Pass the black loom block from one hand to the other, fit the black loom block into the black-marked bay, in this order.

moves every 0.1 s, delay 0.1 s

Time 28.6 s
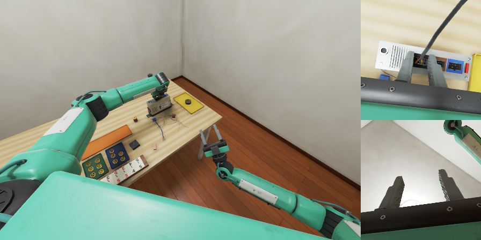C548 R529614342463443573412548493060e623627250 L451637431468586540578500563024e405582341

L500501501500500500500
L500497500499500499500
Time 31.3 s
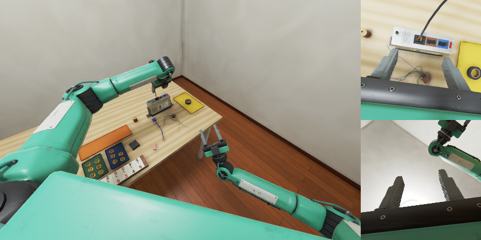C548 R529614342463443573412548493060e623627249 L461611417469586540578500562075e403572342

L524472469e507479505
L521476473e507475505
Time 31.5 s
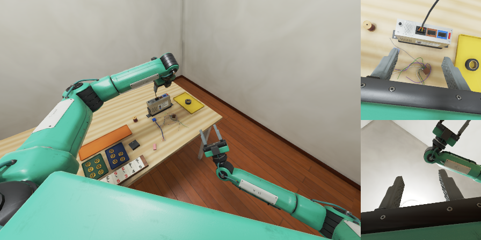C548 R529614342463443573412548493060e623627249 L466604411469586540578500562075e404570342

L517480478e507476504
L513486484e506480503
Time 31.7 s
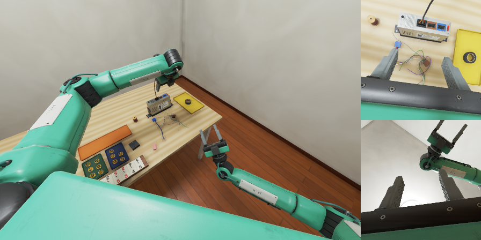C548 R529614342463443573412548493060e623627249 L471599405468586540578500562075e405565343

L507491490e504485502
L503495495
